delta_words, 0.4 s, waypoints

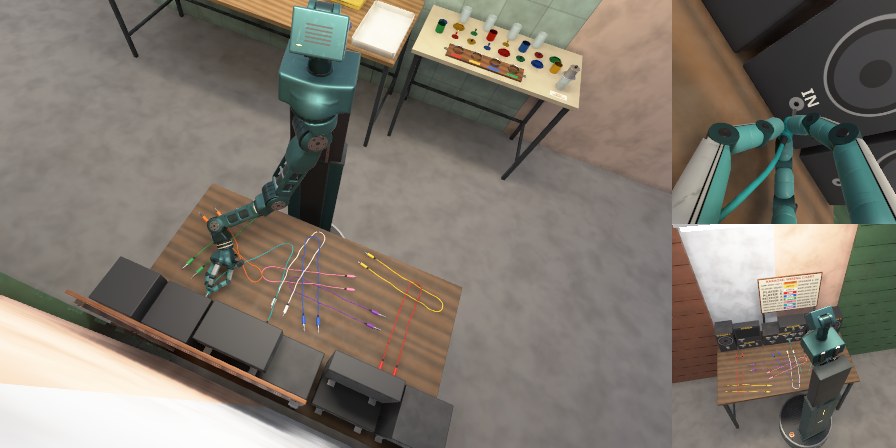R -328 1329 407, -29 27 -92, -87 -48 13, 7, tips 0 -9 150, 11 6 151, -12 7 151. Base. Camera 1374, 10 88 47, 99 -11 0

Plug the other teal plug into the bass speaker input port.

R right 0 tipaway 0 close 7t500513493i481489488m519489488 B500500500
